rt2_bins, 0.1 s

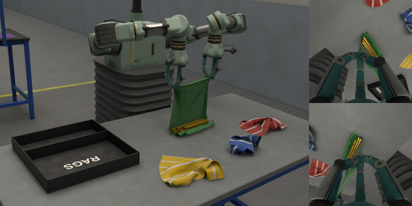R 480 -98 218, 0 0 -100, -100 0 0, 0, tips 0 -7 147, 7 4 148, -7 3 147. L 471 114 226, 0 0 -100, 100 0 0, 2, tips 0 6 148, 8 -7 148, -8 -6 147. Base. Camera 1580 -1029 655, -75 56 -34, 59 81 4

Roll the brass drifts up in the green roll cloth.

0 126 127 128 128 128 128 189 128 128 128 128 128 128 128 128 128 126 128 127 128 128 128 191 128 128 128 128 128 128 128 128 128 128 128 128
